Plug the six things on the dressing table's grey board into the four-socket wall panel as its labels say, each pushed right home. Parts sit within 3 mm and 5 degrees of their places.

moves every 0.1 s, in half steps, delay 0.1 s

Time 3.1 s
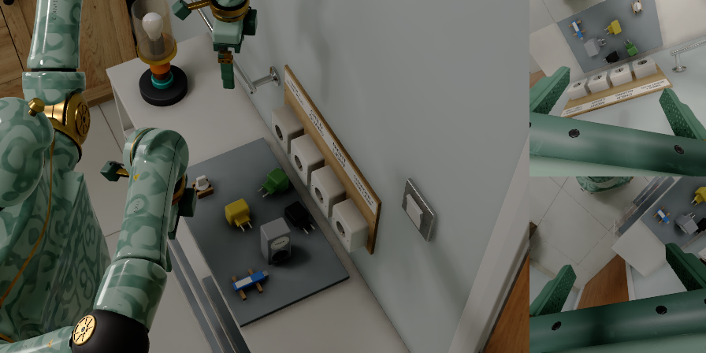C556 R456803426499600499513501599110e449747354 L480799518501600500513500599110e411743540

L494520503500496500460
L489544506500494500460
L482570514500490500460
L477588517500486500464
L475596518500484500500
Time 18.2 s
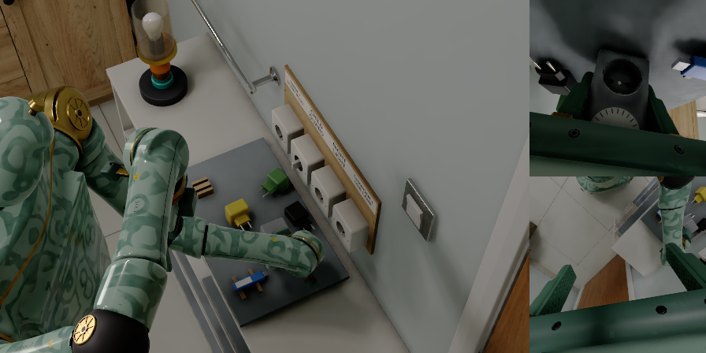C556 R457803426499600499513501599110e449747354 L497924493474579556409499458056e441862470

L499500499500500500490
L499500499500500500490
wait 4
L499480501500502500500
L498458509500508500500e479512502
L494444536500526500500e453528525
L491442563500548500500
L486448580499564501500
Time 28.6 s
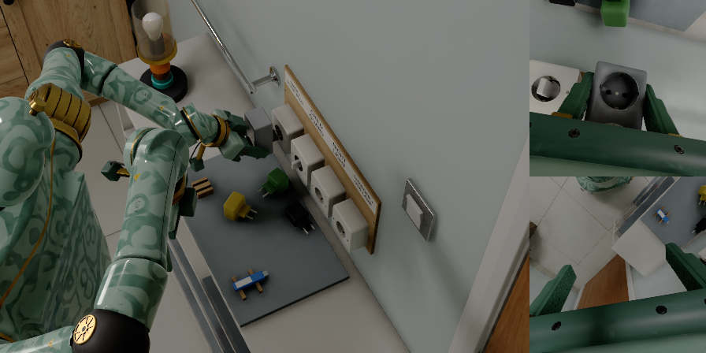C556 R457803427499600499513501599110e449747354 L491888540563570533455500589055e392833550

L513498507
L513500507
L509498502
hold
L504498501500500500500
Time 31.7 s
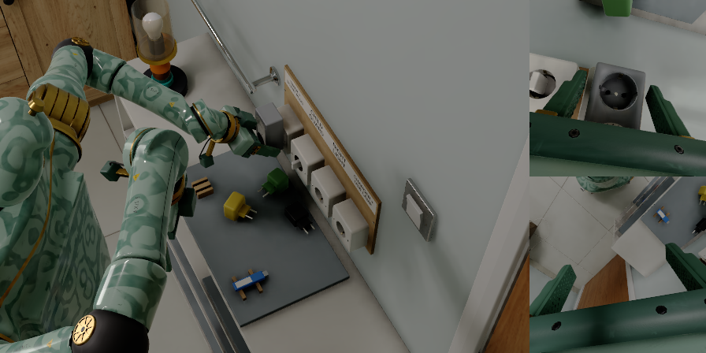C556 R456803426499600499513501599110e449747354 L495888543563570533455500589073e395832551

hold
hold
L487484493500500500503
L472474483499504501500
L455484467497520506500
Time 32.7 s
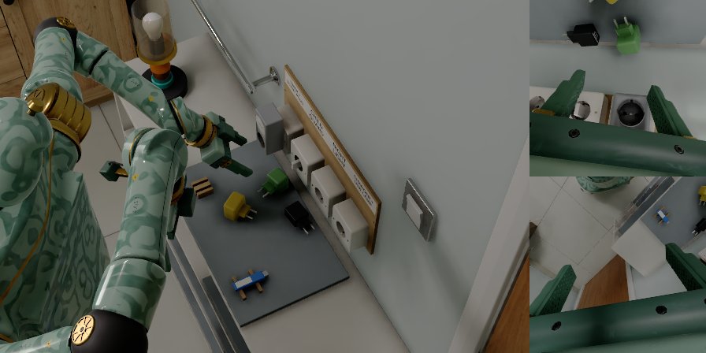C556 R456803426499600500513501599110e449747354 L481896530561579503497499600076e391817557

L447574478502566515500
L444564484503564514500
L464552489503546511500
L487540493503524506500
L497522497501510501500
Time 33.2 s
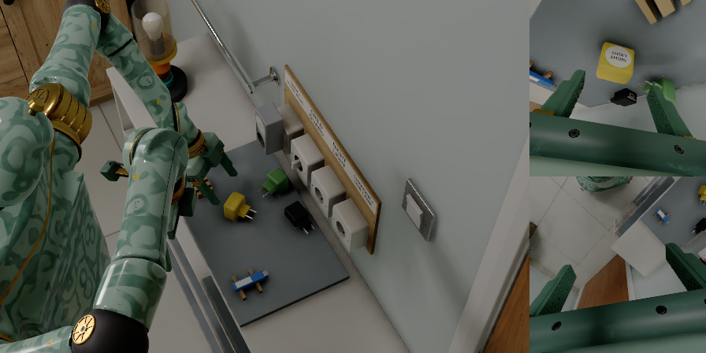C556 R457803426499600499513501599110e449747354 L470913524546586477547499588076e408809559

hold
hold
hold
L508514497
L515530492501498501500
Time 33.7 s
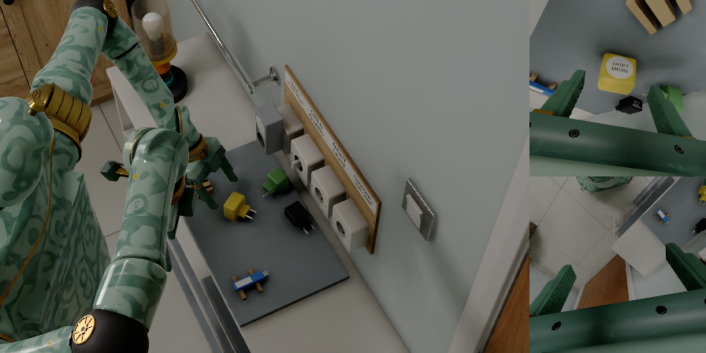C556 R456803426499600499513501599110e449747354 L470916524545586476549499587076e409811559

L522538488
L521540486
L519536488
L515530489
L508518494
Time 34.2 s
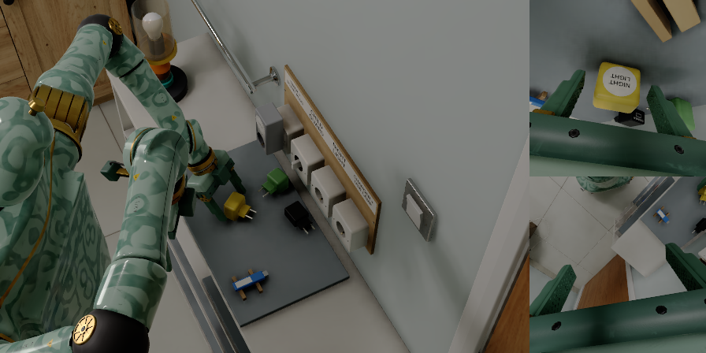C556 R456803426499600499513501599110e449747354 L475926521544587477548499587076e410823555

hold
L500498500
hold
hold
hold
L500500500500500500460
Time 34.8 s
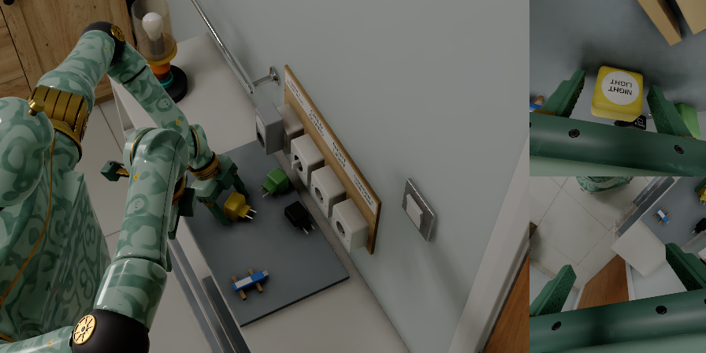C556 R457803426499600499513501599110e449747354 L476927520544587477548499587076e411824555

L500500500500500500460
L499500499500500500460
L499498499500500500490
L499498499500500500490
L500498500500502500490
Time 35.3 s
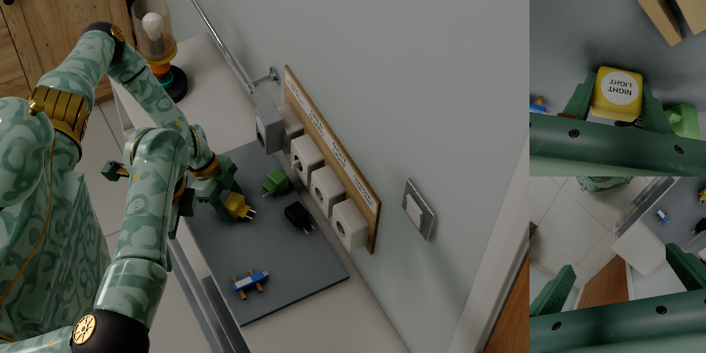C556 R456803426499600499513501599110e449747354 L476927520544587477548499587049e410824555

hold
L500500500
hold
hold
hold
L501478499500498500500
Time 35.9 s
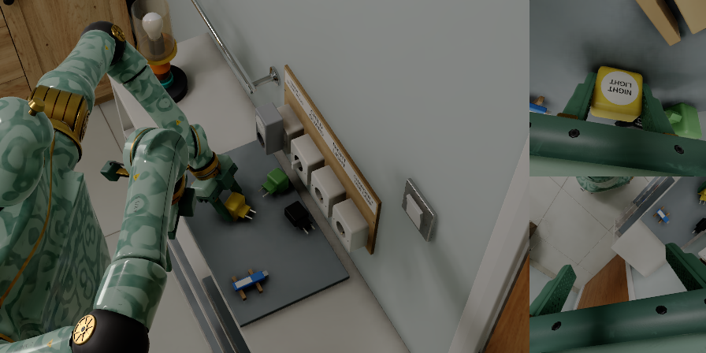C556 R456803426499600499513501599110e449747354 L476927520544587476549499587049e411824555

L505456494500494500500
L519438479499480501500
L537430460499464501500
L552428450500452500500
L559434445501444499500
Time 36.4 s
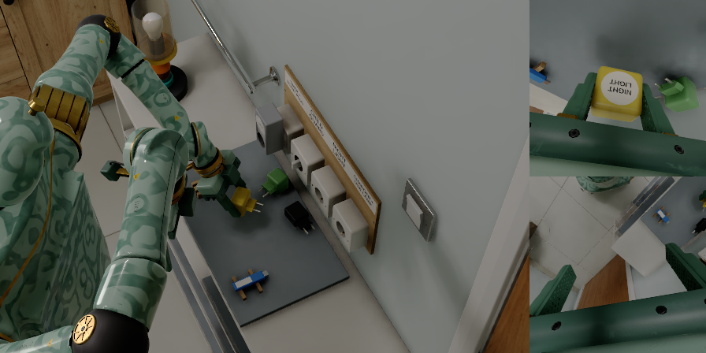C556 R456803427499600499513501599110e449747354 L482914515547587485532500595049e409821556

L561436445501442499500
L559436445500442500500
L557434444500440500500
L554438447500442500500
L555446455503450500500
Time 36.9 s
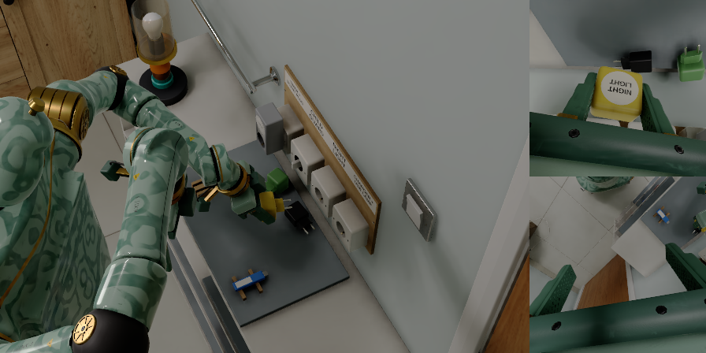C556 R456803427499600499513501599110e449747354 L498895499548587513473501596049e416850537

L553458472503462500500e568546424
L545474492501478499500
L536488506500490500500
L520496508
hold
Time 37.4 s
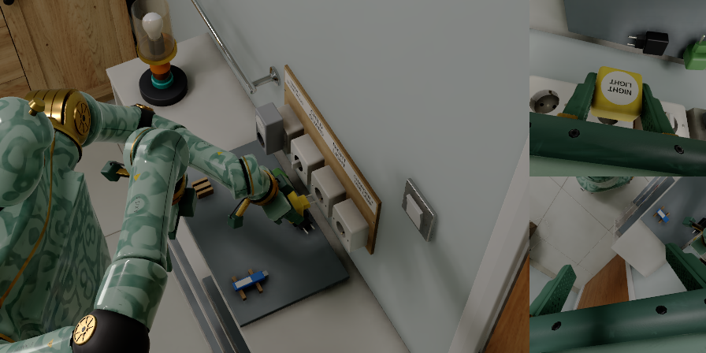C556 R457803427499600499513501599110e449747354 L509889496544587522455500589049e428856525

hold
hold
L510500507
L520500513500500503500
L522498512
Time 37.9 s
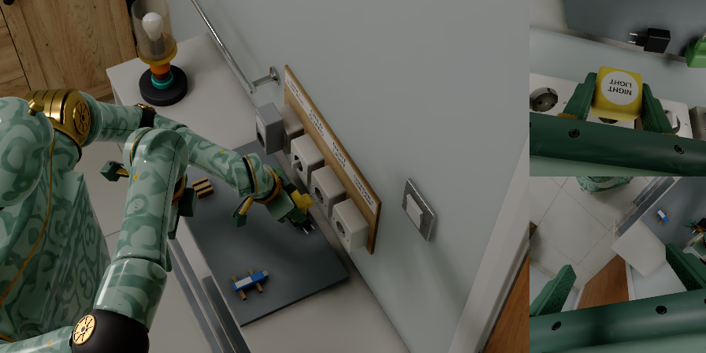C556 R456803426499600499513501599110e449747354 L511889497544587522455500589049e429855525

L517498508
L513498507
L513500507
L513500507
L513498507
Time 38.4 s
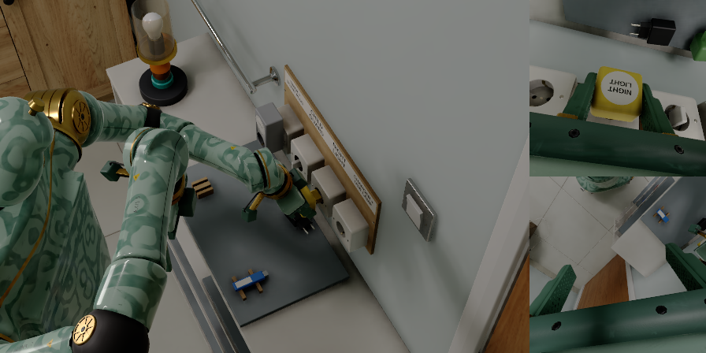C556 R456803426499600499513501599110e449747354 L516889499543587522455499589049e432854525

L507498504
hold
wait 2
L510500507
L517500511
L522500512
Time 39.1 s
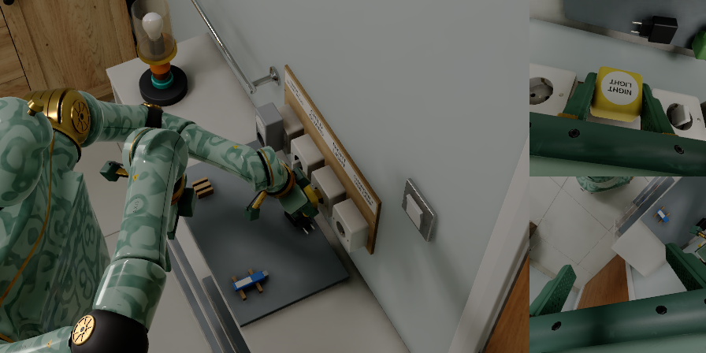C556 R456803426499600500513501599110e449747354 L517889500543588522455500589049e433854525

L523500513
L526500516
L531500520
hold
L523500516
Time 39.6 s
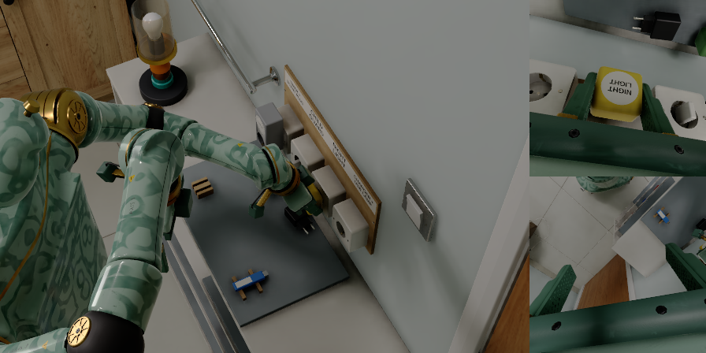C556 R455803426500600500513500599110e448747354 L519889500542588521455500590049e434853524

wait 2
L516500512
L509500508
L502500504
L497500500
L496500499
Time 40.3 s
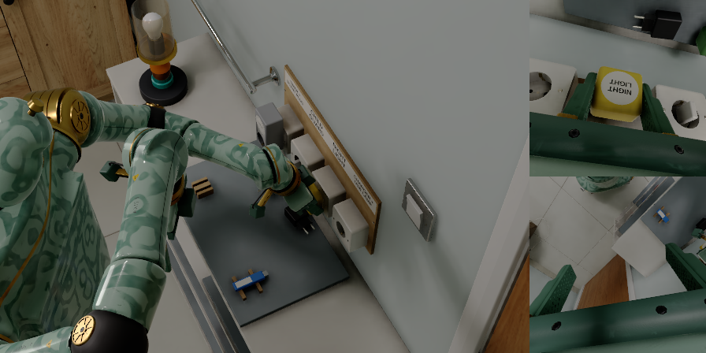C556 R457803426499600500513501599110e449747354 L519889500543588522455500589049e433854525

hold
hold
L496498499500500500519
hold
hold
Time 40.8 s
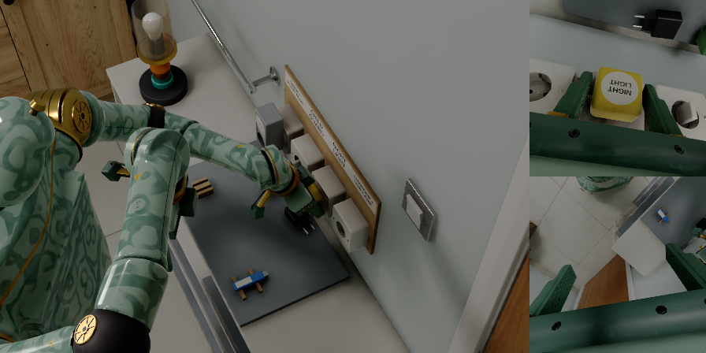C556 R457803426499600499513501599110e449747354 L518889500543587522455500589068e433854525

hold
hold
L500500500
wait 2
L490484496500500500540
L481472491501498499500
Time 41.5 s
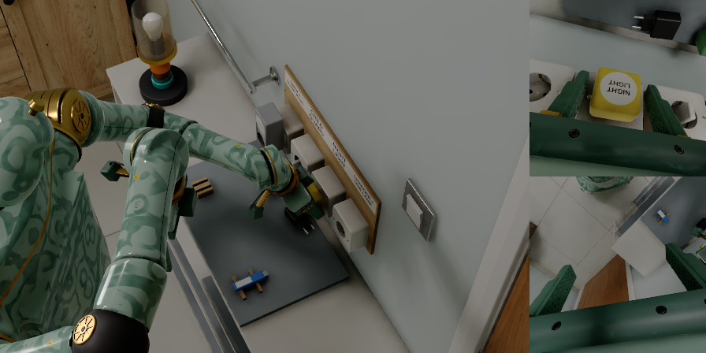C556 R457803426499600499513501599110e449747354 L517888500543587522455500589089e433854525

L473492491504494493500
L466524493507490487500
L472558501506488484500
L479580511506488484500e462512506
L480590519509490484500e465506509
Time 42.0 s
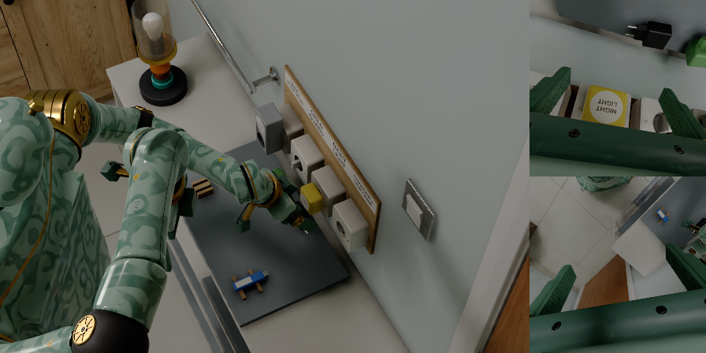C556 R456803426499600500513501599110e449747354 L511894499549582530448500586108e426857525

L477588528509492484500e465504509
L476582532511494485500e468504506
L479576535509496487500e476504502
L493560529505498491500e489504500
L504540520504498496500e501502499
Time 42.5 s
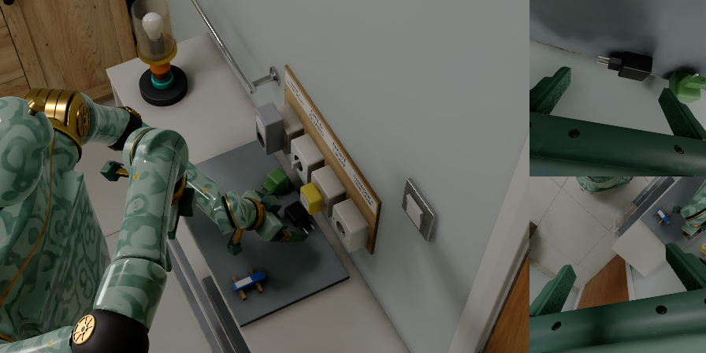C556 R456803426499600499513501599110e449747354 L506918508557572540443500582108e418858526

L506518511501500499500e504500498
hold
hold
hold
L512514508
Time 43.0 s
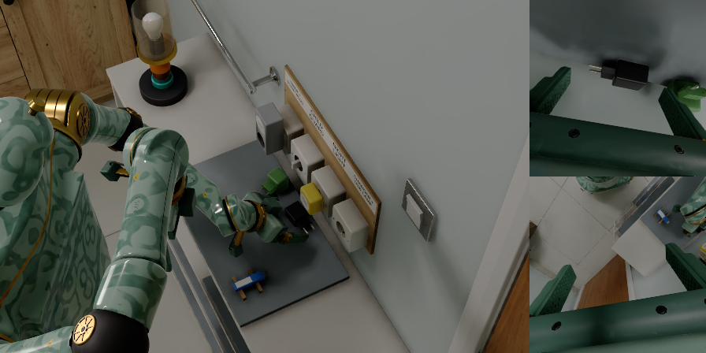C556 R456803426499600499513501599110e449747354 L507920509558571540443500582108e418858526

L523528516501500499500
L528532517
L523528516
L513516509
hold
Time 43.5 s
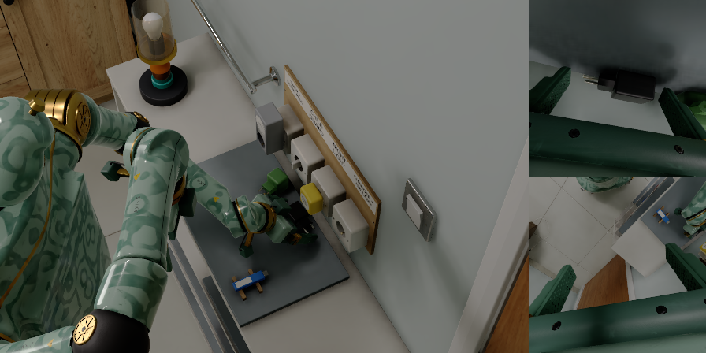C556 R457803426499600499513501599110e449747354 L513927513558570541443500582108e423859523

hold
hold
L500498500500500500460
L500498500500500500460
L500498500500500500460
L500498500500500500490
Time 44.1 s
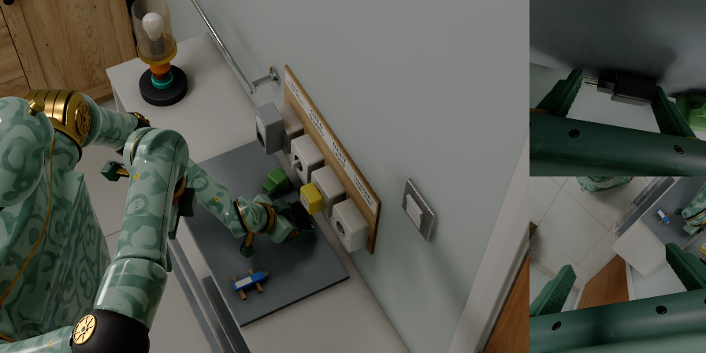C556 R457803426499600499513501599110e449747354 L513927513558570541443500582080e423859523

L500500500500500500490
L500500500500500500490
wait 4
L498478496500496500500
L498460487500488500500
L496478463501462499500e511532437
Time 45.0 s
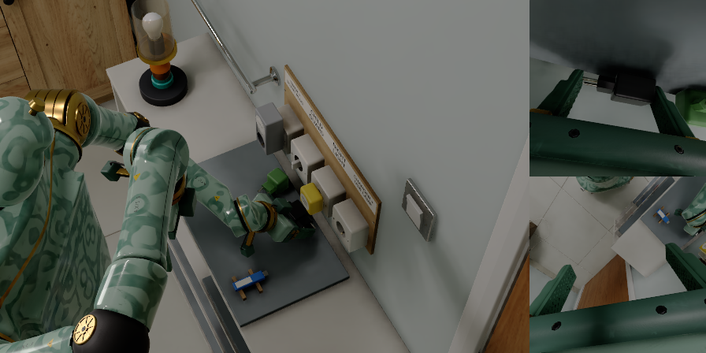C556 R457803427499600499513501599110e449747354 L513923512557571543440500580080e422860523

L490506440500436497500
L490510431501424499500
L489504435500422500500
L489496447500426500500
L491494457499432501500
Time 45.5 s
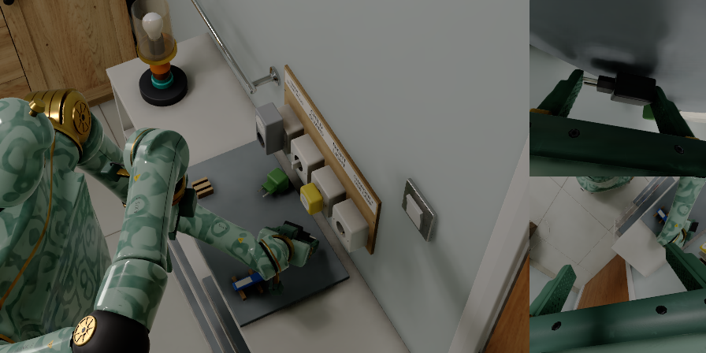C556 R457803426499600499513501599110e449747354 L510924497520571568404500528080e433868486

L494510471499454501500
L498526482499478501500
L498520493500492500500
L499506499
hold
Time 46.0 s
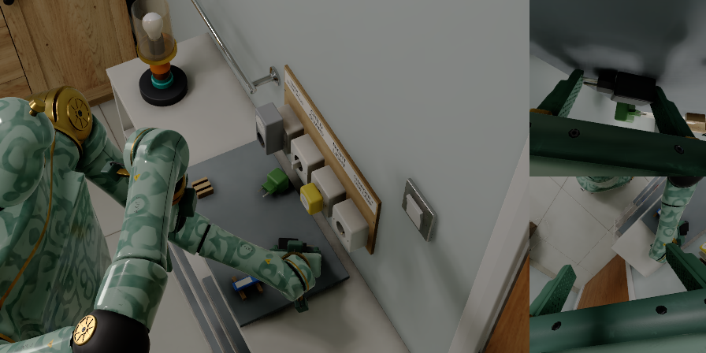C556 R456803426499600499513501599110e449747354 L509928492504571571400499506080e442863475

hold
L500502500500500500528
hold
hold
hold
hold
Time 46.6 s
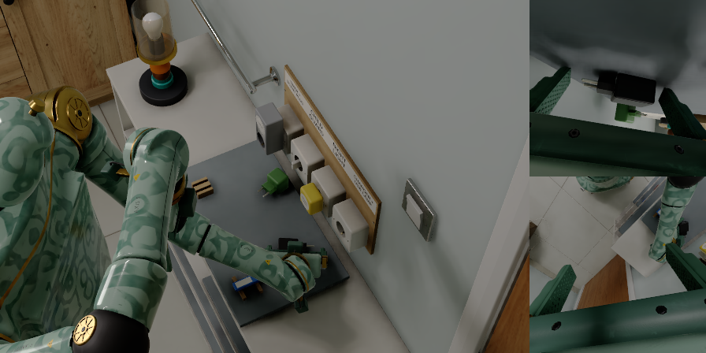C556 R456803426499600500513501599110e449747354 L509928492504571571400499506108e443863475

hold
L498484487500502500460
L498468476497506500500e483510501
L503462481494528500500
L508464500492552503500
L509476517490564505500
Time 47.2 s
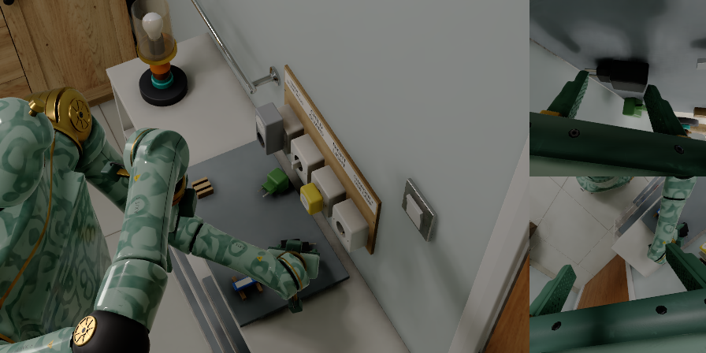C556 R457803426499600500513500599110e449747354 L510921490517574566403499526068e435867481

L508486529489568506500e453510617
L506492529489572509500e460494629
L499494521488570510500e467480625
L491494513488570513500e472468616
L483494506488568516500e481458607
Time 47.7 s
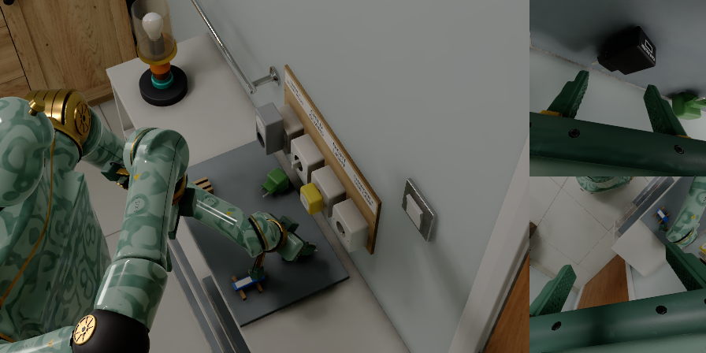C556 R457803426499600500513501599110e449747354 L511918496544582537438499578068e424865512

L476492500488568519500
L470492497490568523500
L467492494491566524500
L469496493494562524500
L481508494498544517500
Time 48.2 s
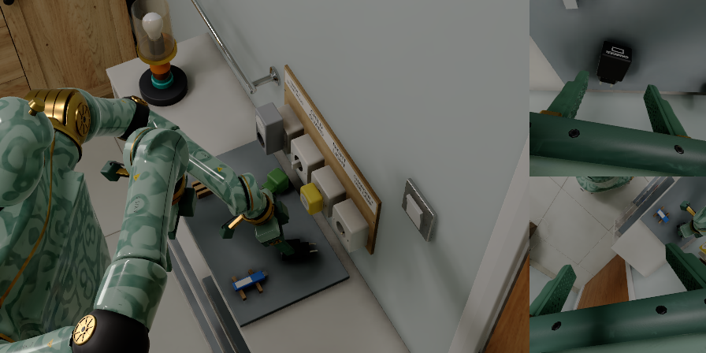C556 R456803426499600500513501599110e449747354 L503916494539592503494499600068e423852532

L494518497499526510500
L500516500500512506500
hold
hold
hold
L498498496499490501497
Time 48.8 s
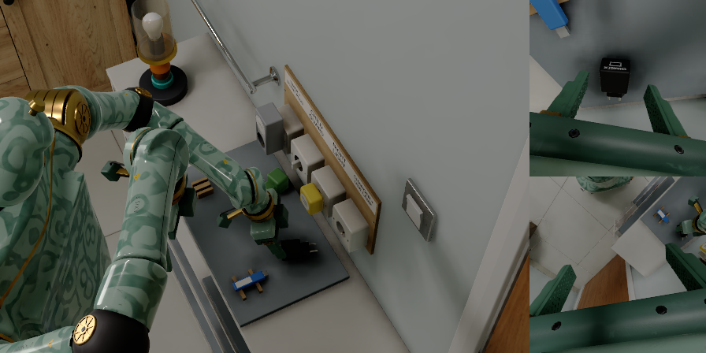C556 R456803426499600499513501599110e449747354 L503919494534594499506499600068e425851533

L500496494499480501500
L508500494500476500500
L513502495500478497500
L510502498
hold
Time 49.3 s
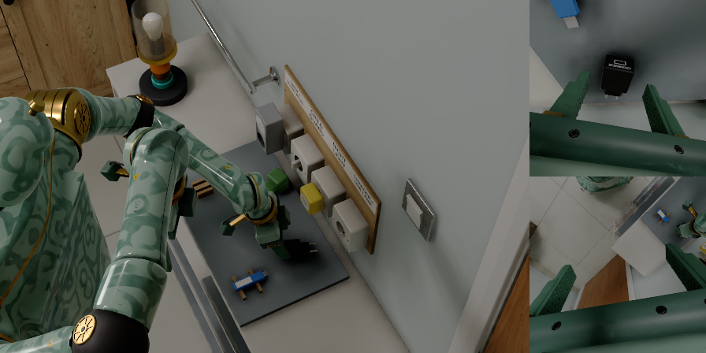C556 R457803426499600499513501599110e449747354 L504919493534594504489500599065e426854529

L500500500500498500500
hold
L500498500
hold
hold
L507518501
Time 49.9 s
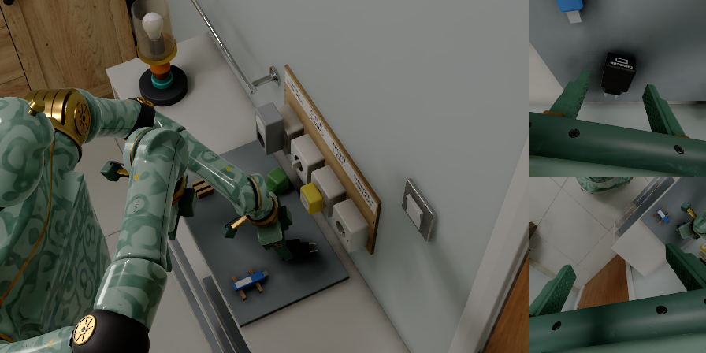C556 R457803426499600499513501599110e449747354 L505919493534594504488500599065e426854529

L513536501
L516544501
L514538502
L508524500
hold
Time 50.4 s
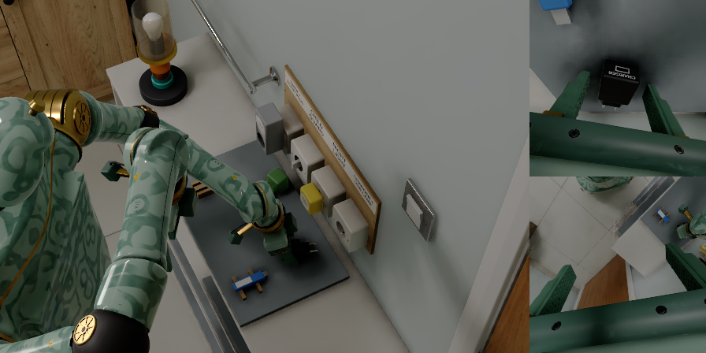C556 R457803426499600499513501599110e449747354 L508928493534594504488500599065e428857524

hold
hold
L499498501501500499460
L499498501501500499460
L499500499500500500460
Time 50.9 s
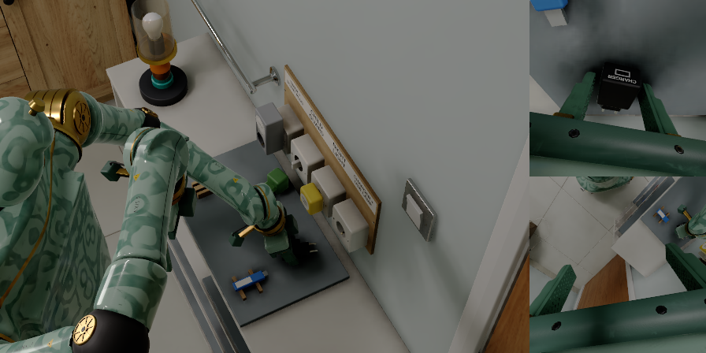C556 R457803426499600499513501599110e449747354 L508928493535594505489499599039e428857524

L499500499500500500490
L499500499500500500490
L500500500500500500490
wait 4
L499478499
L498454496500494500500
L496434483502478504500
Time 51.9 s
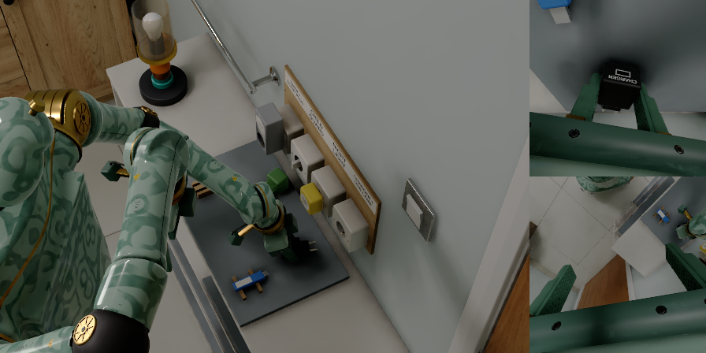C556 R457803426499600499513501599110e449747354 L508924493535594505487500599039e427856525

L496420466503462506500
L504412452502464504500
L512410443500474500500e538510456
L517410440499482499500
L520410443499486499500
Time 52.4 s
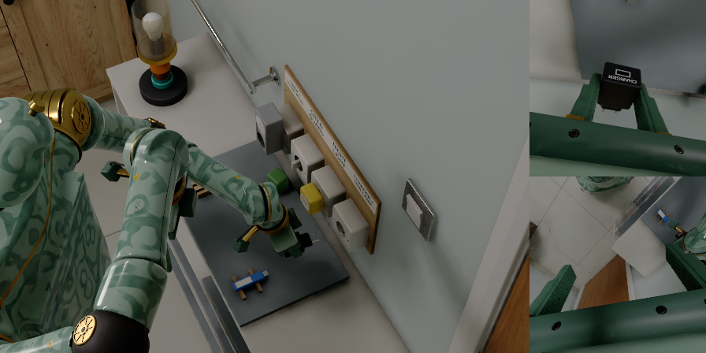C556 R457803426499600499513501599110e449747354 L509901480530594514462499592039e435859516

L525420452499488499500
L528432463500490497500
L533458484
L533482503500498500500
L520494508
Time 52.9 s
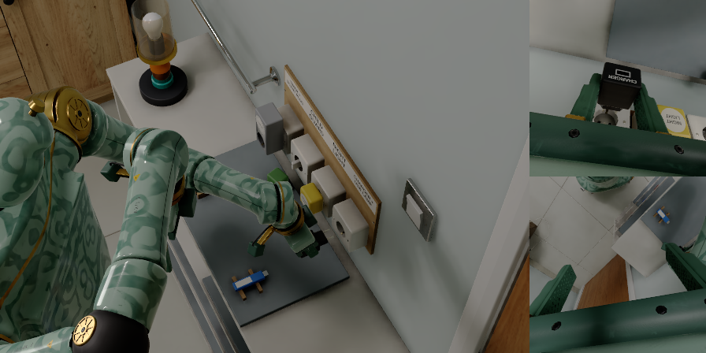C556 R457803426499600499513501599110e449747354 L517887473530594515455500589039e444858506

L509498502
hold
hold
L510500507
L522500512501500499500
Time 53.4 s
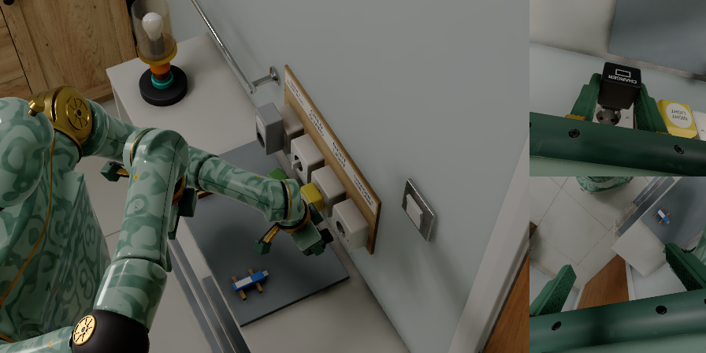C556 R456803426499600500513501599110e449747354 L519887474530594515455500589039e446857506

L522498512
L516498509
L513498507
L513498507
L513498507
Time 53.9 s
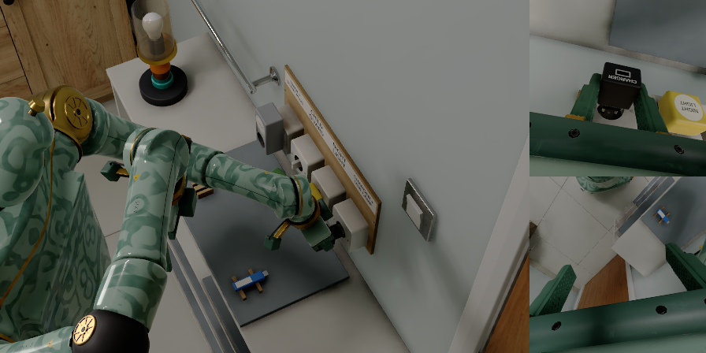C556 R456803426499600499513501599110e449747354 L524887477531594516455500589039e448855506

L513498507
L507500504
L506498503
hold
hold
L510500507
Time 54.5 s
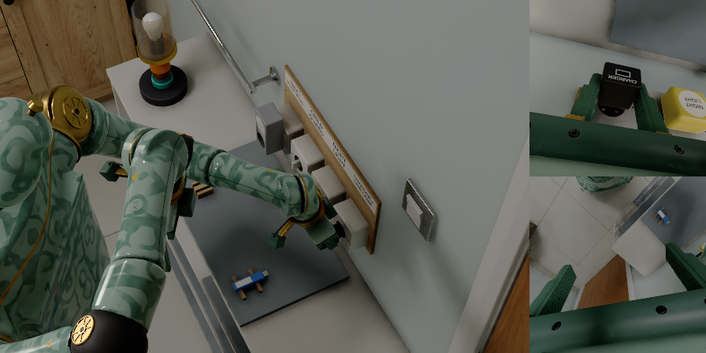C556 R456803426499600500513501599110e449747354 L525887477530594515455500589039e449854506

L517500511
L523500513
L523500513
L526500516
L531500520
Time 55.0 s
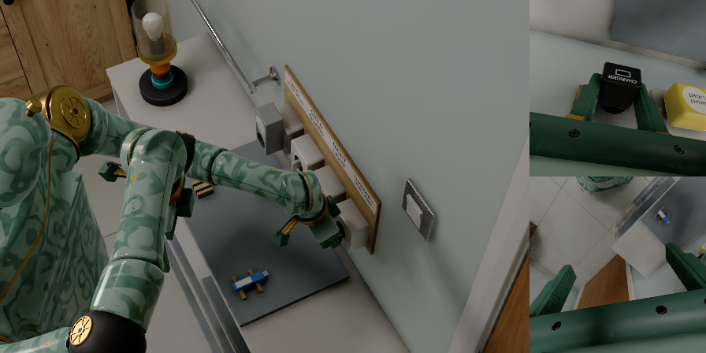C556 R455803426500600500513500599110e448747354 L527887478529594515455500590039e451853505

hold
L523500516
hold
hold
L516500512
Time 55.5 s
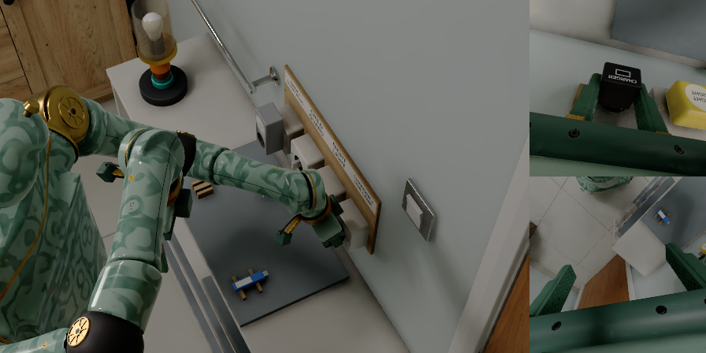C556 R455803426500600500513500599110e448747354 L528887478529595515455500590039e451852505

L509500508
L502500504
L496500502501500496500
L494500500
hold
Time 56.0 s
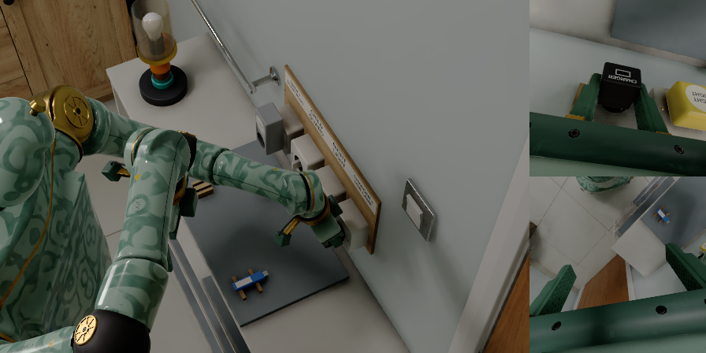C556 R457804426499600499513501599110e449747354 L528887478531594515456500590039e450853506

hold
L494498500500500500518
hold
hold
hold
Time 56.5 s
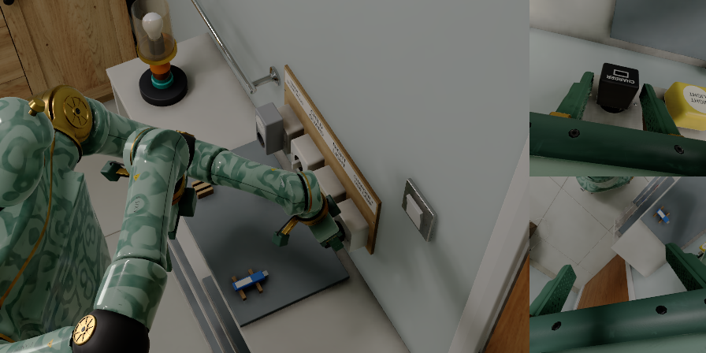C556 R456803426499600499513501599110e449747354 L527887478531594515456500590057e450854506

hold
hold
hold
L491480498500500500540
L477462495501502499540
L449458499504510493525
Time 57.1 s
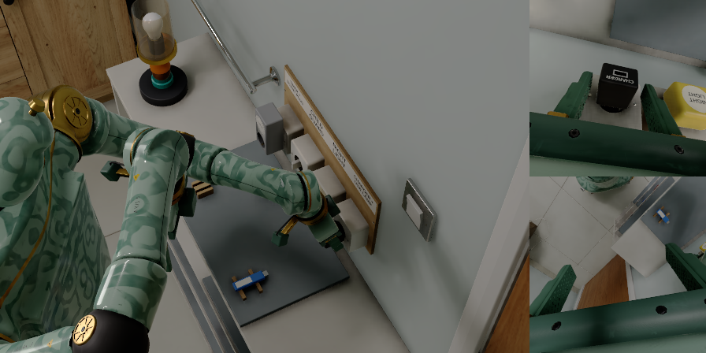C556 R457803426499600499513501599110e449747354 L526885478531594515456500590090e449854506

L422468508505516488500e446516550
L406486517505520486500
L400502523506520484500
L398510523506522484500
L400514523505524483500
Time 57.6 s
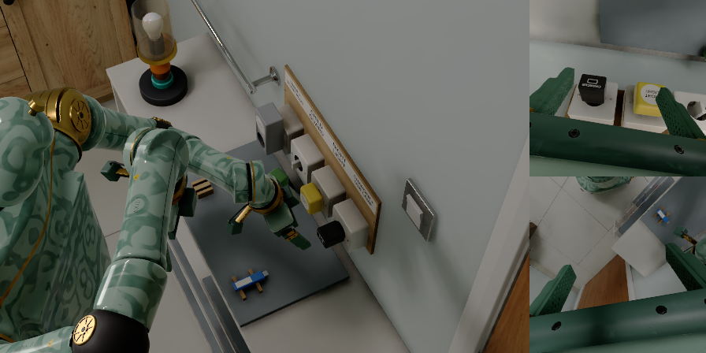C556 R456803427499600500513501599110e449747354 L504880482546588514470500595100e429856524

L404518531503526481500
L408522541503530481500
L423530554503534479500e413366621
L440536565500538476500
L463542570498540479500
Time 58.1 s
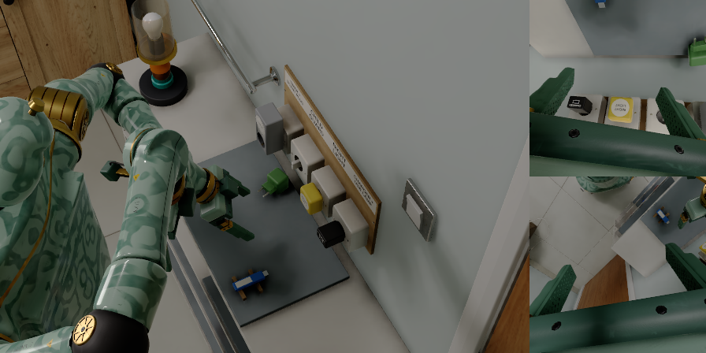C556 R456803427499600500513501599110e449747354 L482886493564577503497499600100e405829553

L485544570498542482500
L503548568496542483500
L513550569494542486500
L520550576494538486500
L520548578495536487500
